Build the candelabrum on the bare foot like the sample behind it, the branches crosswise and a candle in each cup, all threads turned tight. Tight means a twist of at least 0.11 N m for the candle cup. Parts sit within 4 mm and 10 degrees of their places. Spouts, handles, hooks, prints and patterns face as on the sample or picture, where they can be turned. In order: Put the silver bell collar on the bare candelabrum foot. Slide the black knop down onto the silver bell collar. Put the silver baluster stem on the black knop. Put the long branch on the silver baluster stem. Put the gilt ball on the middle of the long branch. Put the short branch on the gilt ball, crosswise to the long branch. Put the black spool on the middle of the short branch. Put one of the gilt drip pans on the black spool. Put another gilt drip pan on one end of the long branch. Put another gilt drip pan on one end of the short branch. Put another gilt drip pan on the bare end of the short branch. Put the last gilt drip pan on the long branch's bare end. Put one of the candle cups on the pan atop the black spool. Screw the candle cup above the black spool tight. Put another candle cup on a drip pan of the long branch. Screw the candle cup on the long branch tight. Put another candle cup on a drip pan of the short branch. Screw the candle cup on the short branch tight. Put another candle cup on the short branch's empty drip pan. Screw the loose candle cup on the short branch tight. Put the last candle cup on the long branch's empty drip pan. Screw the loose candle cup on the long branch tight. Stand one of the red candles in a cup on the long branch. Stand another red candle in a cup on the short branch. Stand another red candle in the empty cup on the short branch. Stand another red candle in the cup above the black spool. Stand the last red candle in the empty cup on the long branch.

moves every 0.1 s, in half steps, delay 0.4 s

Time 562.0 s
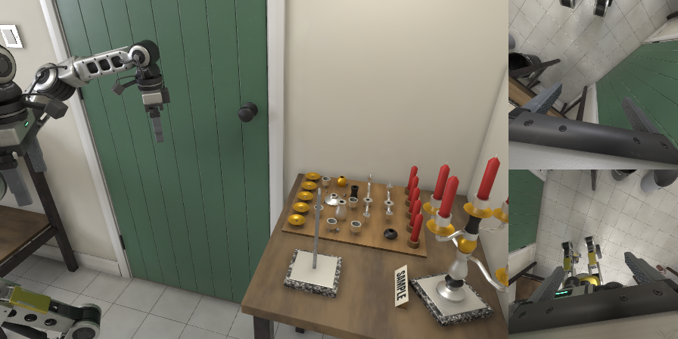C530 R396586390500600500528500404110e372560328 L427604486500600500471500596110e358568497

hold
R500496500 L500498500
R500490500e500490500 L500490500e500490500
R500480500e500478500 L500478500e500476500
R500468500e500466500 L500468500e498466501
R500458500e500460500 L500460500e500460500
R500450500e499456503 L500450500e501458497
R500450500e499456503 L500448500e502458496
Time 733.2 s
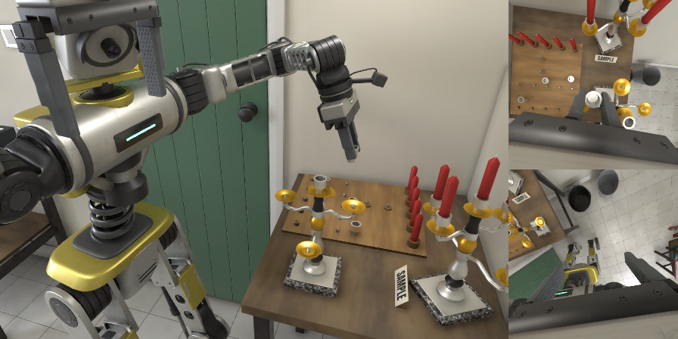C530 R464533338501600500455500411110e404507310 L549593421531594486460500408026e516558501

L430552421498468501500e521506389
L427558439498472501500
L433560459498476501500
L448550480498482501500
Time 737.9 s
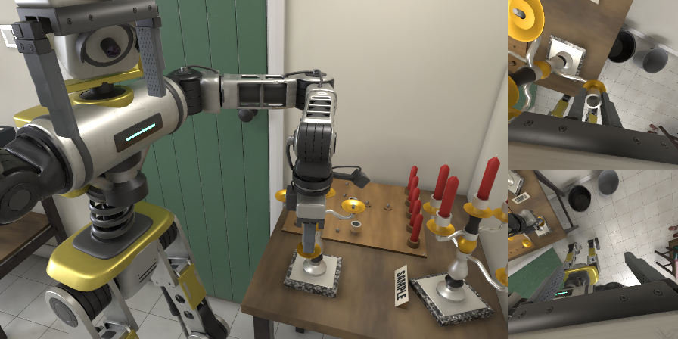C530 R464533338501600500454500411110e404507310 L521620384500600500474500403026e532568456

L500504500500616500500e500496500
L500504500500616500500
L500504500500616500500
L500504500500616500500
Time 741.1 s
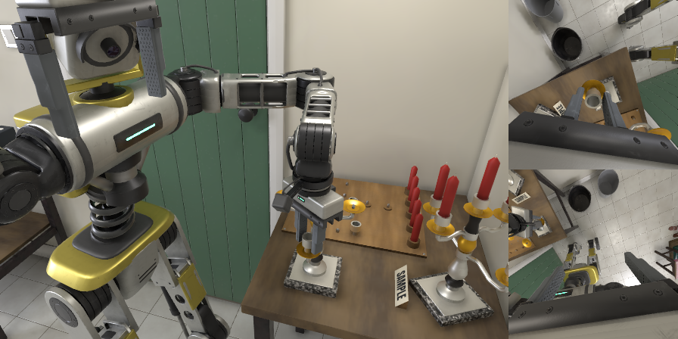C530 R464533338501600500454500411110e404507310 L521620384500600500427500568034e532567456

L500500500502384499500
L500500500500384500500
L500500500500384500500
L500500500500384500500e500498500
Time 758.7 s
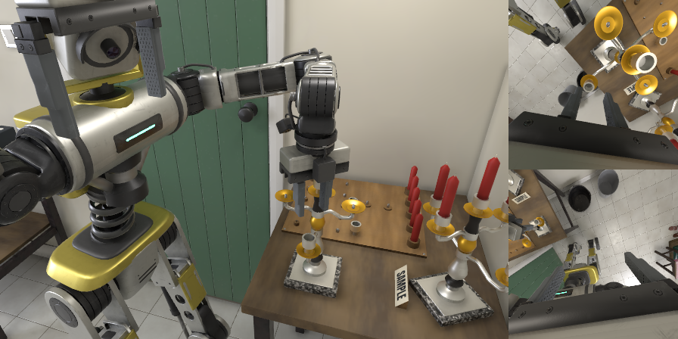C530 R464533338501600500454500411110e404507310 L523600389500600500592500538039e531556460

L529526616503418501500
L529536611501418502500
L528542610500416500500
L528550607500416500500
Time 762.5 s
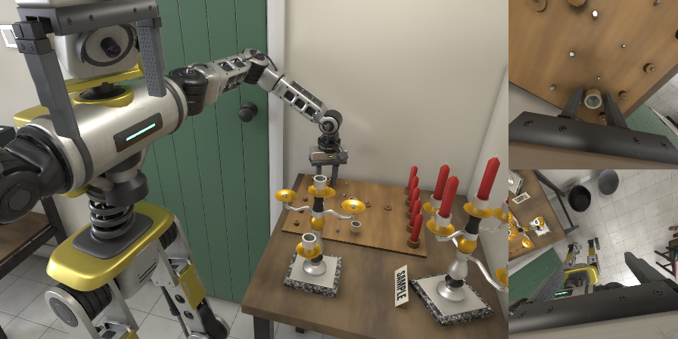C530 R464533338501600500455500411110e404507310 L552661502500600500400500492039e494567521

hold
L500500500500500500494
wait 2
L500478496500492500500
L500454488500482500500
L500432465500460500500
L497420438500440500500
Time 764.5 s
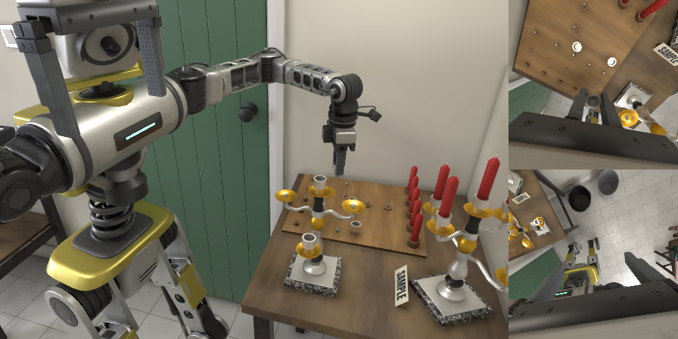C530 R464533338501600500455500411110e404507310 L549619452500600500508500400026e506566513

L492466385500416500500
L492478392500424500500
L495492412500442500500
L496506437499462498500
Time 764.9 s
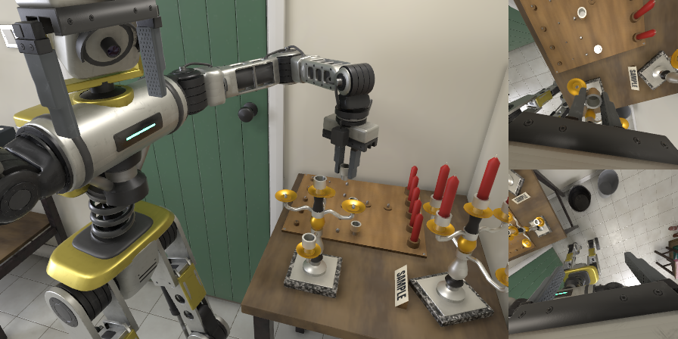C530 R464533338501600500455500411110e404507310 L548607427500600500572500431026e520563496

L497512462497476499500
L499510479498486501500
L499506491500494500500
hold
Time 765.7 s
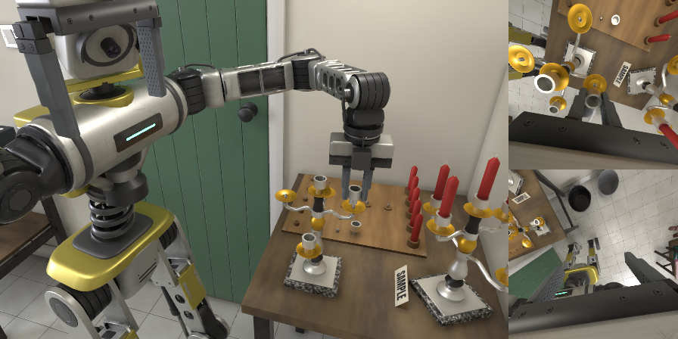C530 R464533338501600500455500411110e404507310 L546606402500600500598500481026e530560472

hold
L504506507
L506512513
L505520511
L502522503
L500516500
L500506500
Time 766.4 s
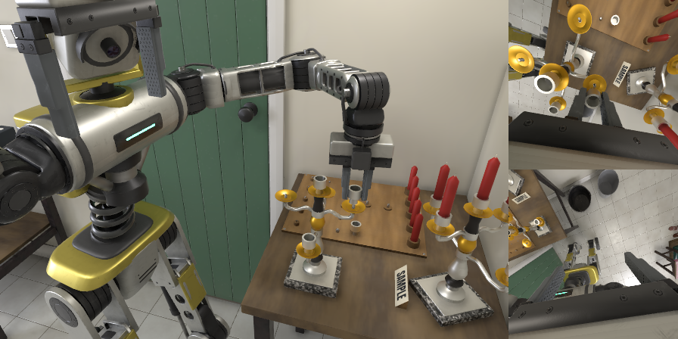C530 R464533338501600500454500411110e404507310 L546606402500600500598500481026e530560472

hold
hold
L501504502500546500500
L501504502500596500500
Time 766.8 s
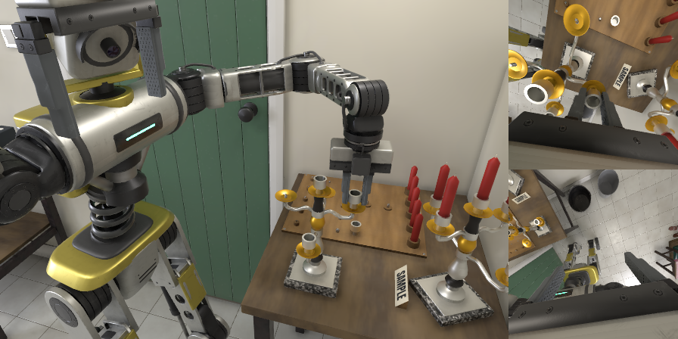C530 R464533338501600500454500411110e404507310 L547609404500600500598500481026e530561473

L501504502500616500500
L501504502500618500500
L501504502500618500500
L501504502500618500500e500500500
L501504502500618500500
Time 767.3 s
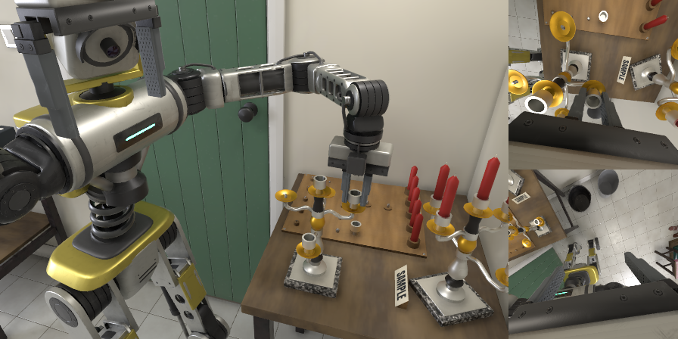C530 R464533338501600500455500411110e404507310 L547609404500600500587500450026e530562473

L501504502500618500500
L501504502500618500500
L501504502500618500500
L500504500500618500500
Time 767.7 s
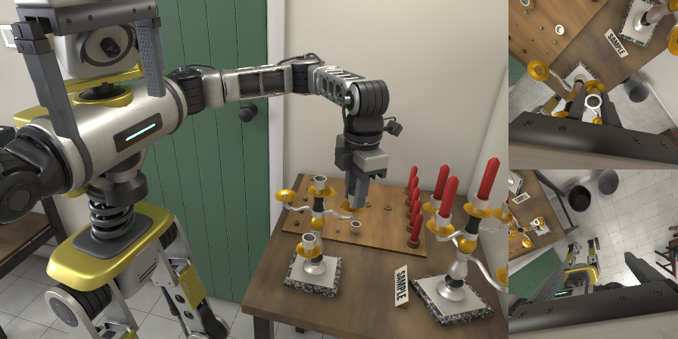C530 R464533338501600500455500411110e404507310 L547609404500600500518500402026e530562473

L500504500500618500500e500498500
L500504500500618500500
L500504500500618500500
L500504500500618500500
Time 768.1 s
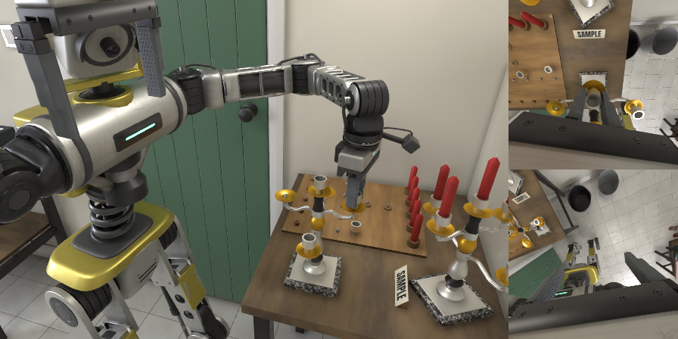C530 R464533338501600500454500411110e404507310 L547609404500600500437500422026e530563473

L500504500500620500500
L500504500500620500500
L500504500500618500500
L500504500500618500500
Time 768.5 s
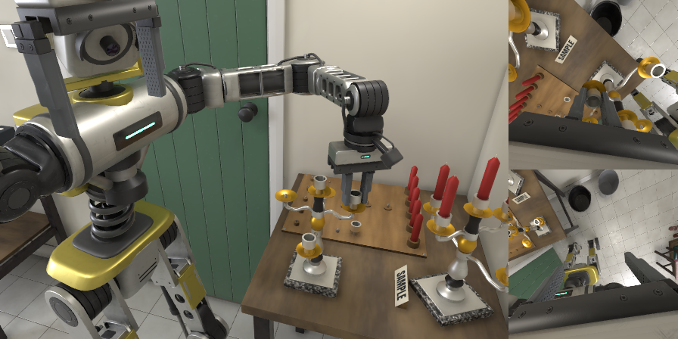C530 R464533338501600500455500411110e404507310 L547609404500600500400500497026e530563473

L500504500500618500500
L500504500500618500500e498496501
L500504500500618500500
L500504500500618500500
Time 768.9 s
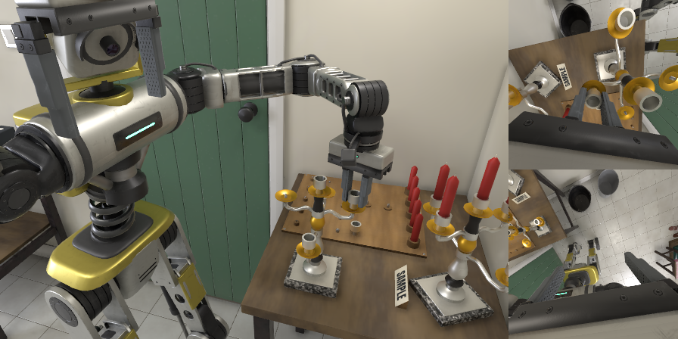C530 R464533338501600500454500411110e404507310 L547610404500600500434500575026e530564473

L501504502500618500500
L501504502500618500500
L501504502500608500510
L501502502500556500508
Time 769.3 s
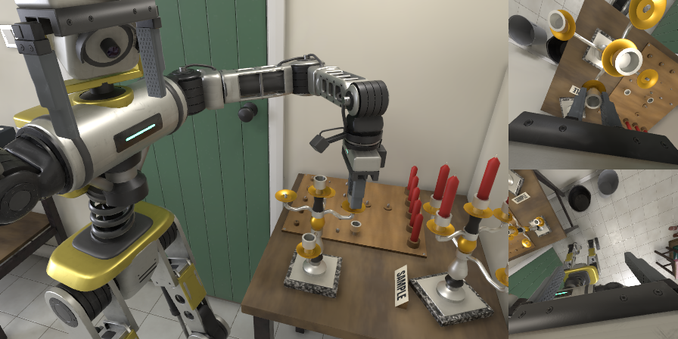C530 R464533338501600500454500411110e404508310 L547610404500600500514500599026e530563473

L500500500500492500500
L499498498500438500500
L499498498500406500500e500494500
L500500500500394500500
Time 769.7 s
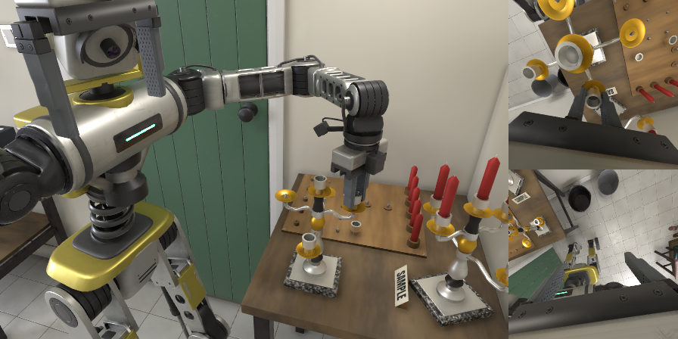C530 R464533338501600500455500411110e404507310 L547610404500600500583500556031e530564473

L500500500500392500500
L500502500500390500500
L500500500500390500500
L500500500500390500500
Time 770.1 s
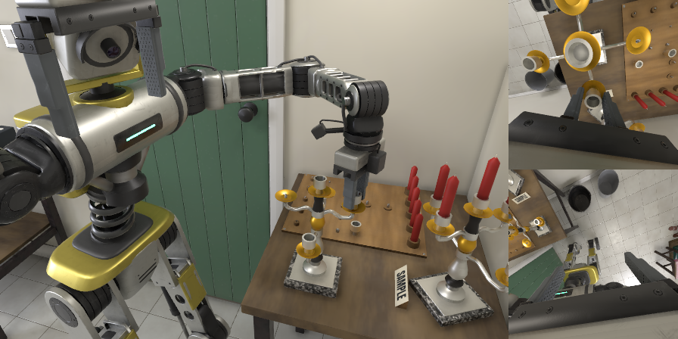C530 R464533338501600500455500411110e404507310 L547610404500600500560500580034e530564473

Re500502500 L500500500500390500500e500492500
L500500500500390500500
L500498500500390500500
L500498500500390500500
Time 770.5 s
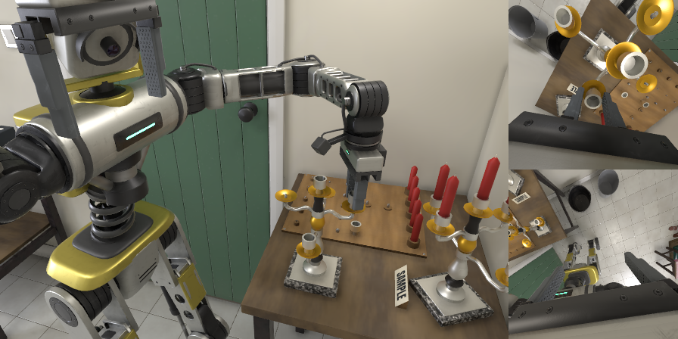C530 R464533338501600500454500411110e404507310 L547610404500600500483500599034e530564473

L500500500500390500500
L500500500500392500500
L500500500500392500500
L500500500500390500500
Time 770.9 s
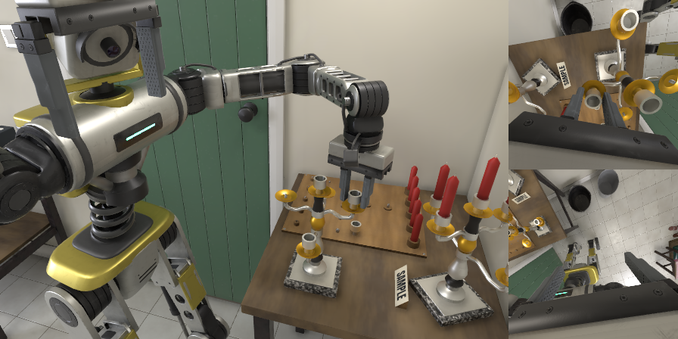C530 R464533338501600500455500411110e404507310 L547610404500600500417500556034e530563473

L502500499500390500500e500494500
L500500500500390500500
L500500500500390500500
L500502500500390500500
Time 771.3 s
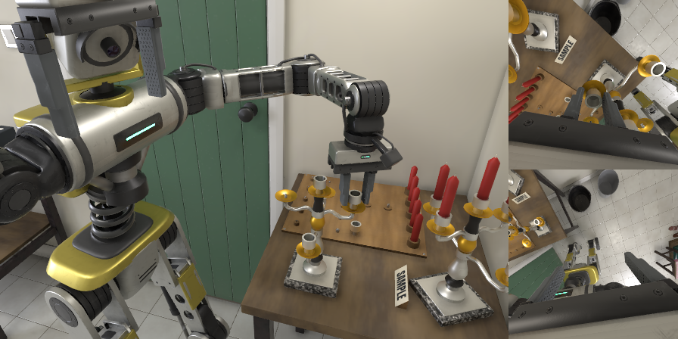C530 R464533338501600500455500411110e404507310 L547610404500600500402500479034e530563473

L500500500500390500500
L500500500500390500500
L500500500502390499500e500494500
Re499504503 L500500500502392499500
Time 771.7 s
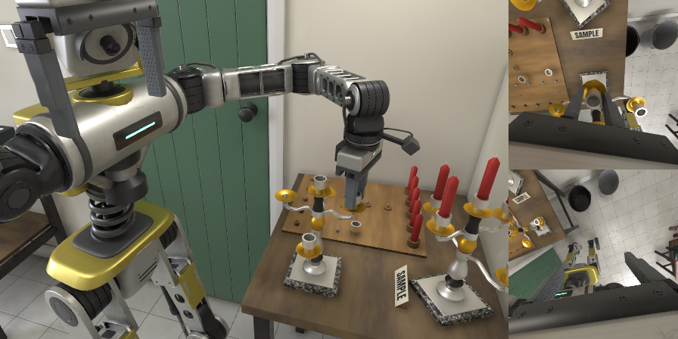C530 R464533338501600500454500411110e404507309 L547610404500600500449500414034e530563473

L500500500500396500500e500496500
L500500500500414500500
L500498500500440500500
L498502501500470500500
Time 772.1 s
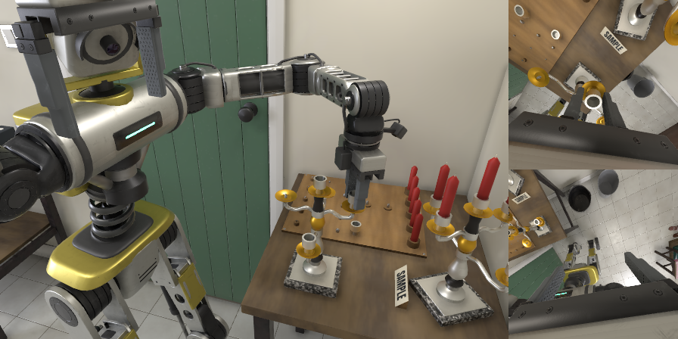C530 R464533338501600500455500411110e404507309 L547610404500600500527500404034e530562473

L500500500500490500500
hold
hold
L500502500500548500487
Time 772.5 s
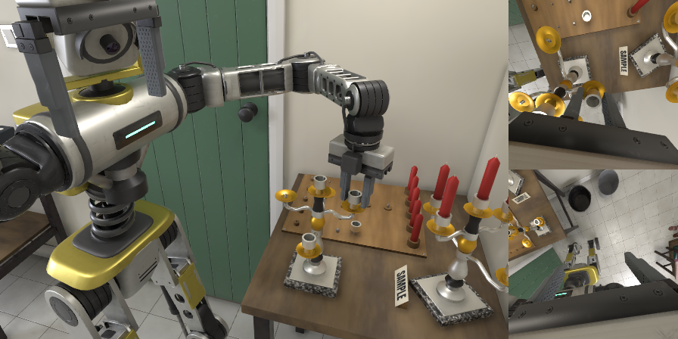C530 R464533338501600500454500411110e404506310 L547610404500600500578500438034e530562473

L500502500500596500500
L500502500500616500500
L500502500500618500500
L500502500500618500494
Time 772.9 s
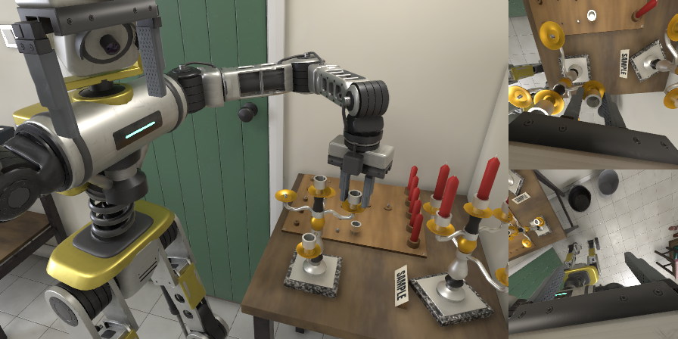C530 R464533338501600500454500411110e404506309 L547610404500600500581500442034e530562473

L500502500500616500500
L500502500500616500500
L500502500500618500500e500498500
L500502500500618500500
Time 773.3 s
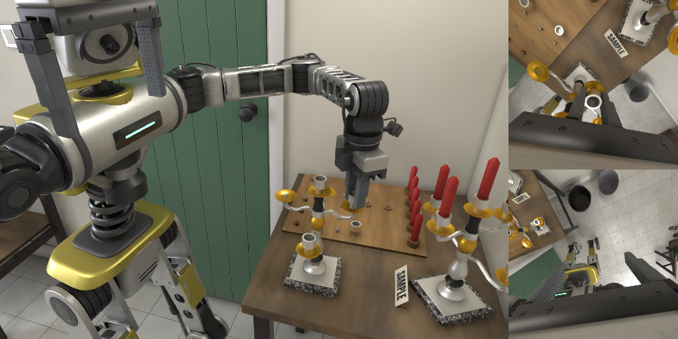C530 R464533338501600500454500411110e404506309 L547610404500600500517500401026e530563473

L501502502500616500500
L501502502500616500500
L501502502500618500500
L501502502500618500500
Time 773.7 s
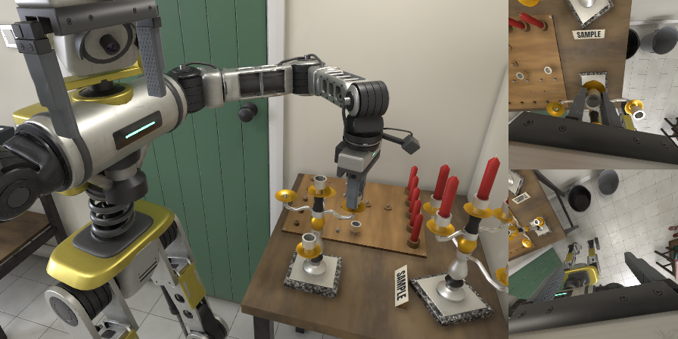C530 R464533338501600500455500411110e404506309 L547610403500600500436500423026e530563473

L501502502500618500500
L501502502500616500500
L501502502500616500500e501496502
L501502502500618500500
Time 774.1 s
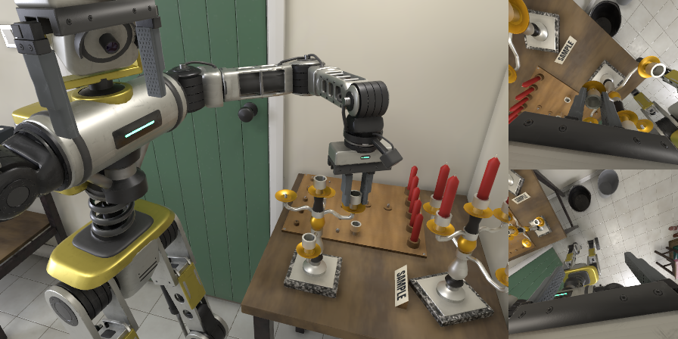C530 R464533338501600500454500411110e403506309 L547610403500600500400500510026e530564473

L501502502500618500500
L501502502500616500500
L501502502500616500500
L501502502500618500500
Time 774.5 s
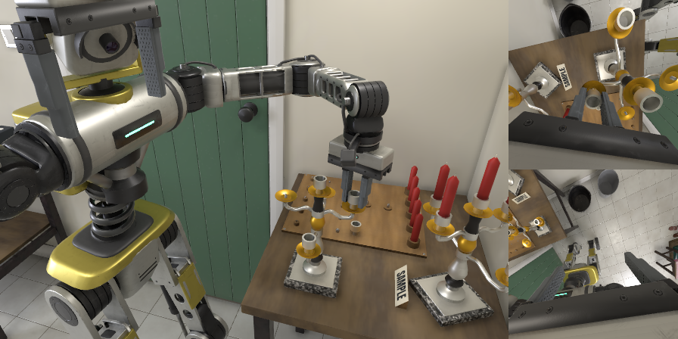C530 R464533338501600500455500411110e403506309 L547610403500600500434500575026e530563473

L501502502500618500500
L501502502500616500500
L500502500500606500510
L500500500500554500508
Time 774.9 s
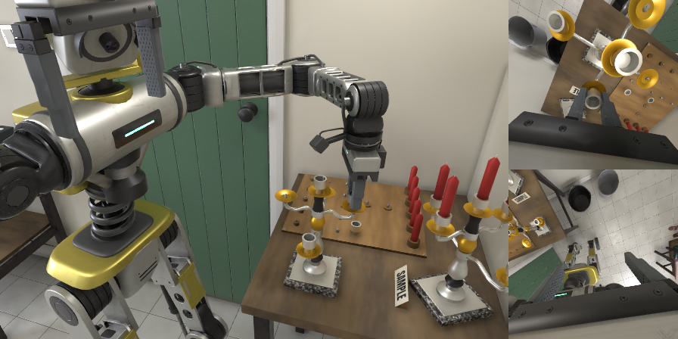C530 R464533338501600500455500411110e403506309 L547610404500600500515500599026e530564473

Re500502500 L502498499500490500500e500492500
L502498499500432500500e500492500
L500498500500398500500
L500500500500384500500
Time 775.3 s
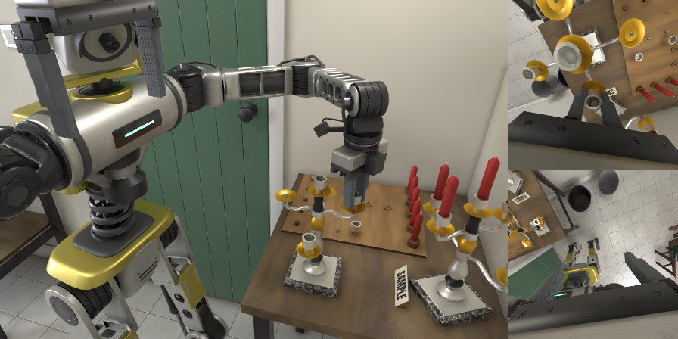C530 R464533338501600500455500411110e403506309 L547610404500600500583500555036e530564473

L500500500500382500500
L500500500500380500500
L499500498500380500500
Re500502500 L499500498500382500500e500494500
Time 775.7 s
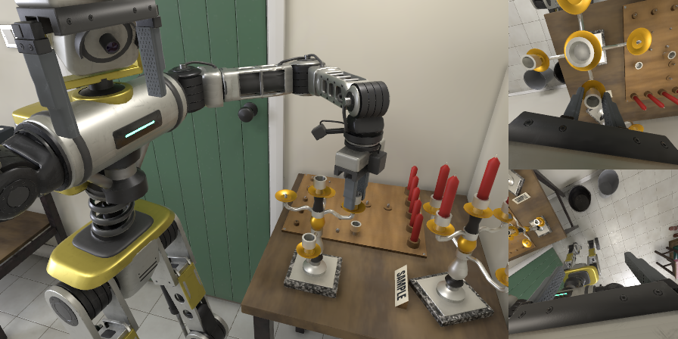C530 R464533338501600500454500411110e404506309 L547610404500600500557500582034e530563473

L500500500500382500500
L501500502500380500500
L500500500500380500500
L500500500500382500500
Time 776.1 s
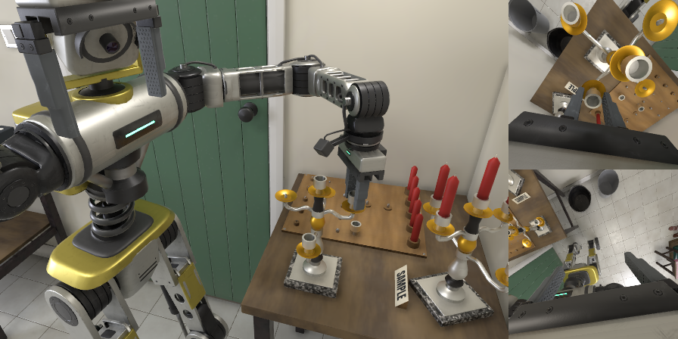C530 R464533338501600500455500411110e404506309 L547610404500600500473500596034e530564473

L500500500500382500500
L500500500500380500500
L500500500502380499500e500494500
L500500500502382499500
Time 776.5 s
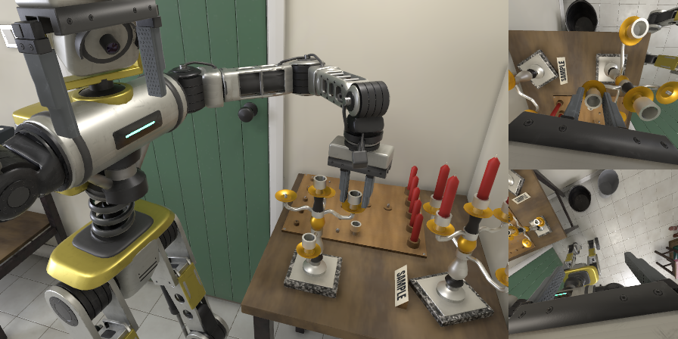C530 R464533338501600500455500411110e404506309 L547610404500600500409500541034e530563473

L502500499500382500500
L500500500500382500500
L500500500500380500500
Re500502500 L500500500500380500500e498494501
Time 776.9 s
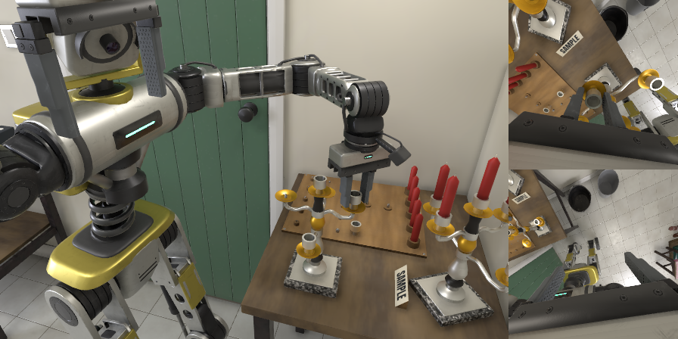C530 R464533338501600500455500411110e404506309 L547610404500600500410500456034e530563473

L500500500500382500500
L500498500500382500500
L500500500500386500500
L500502500500408500500
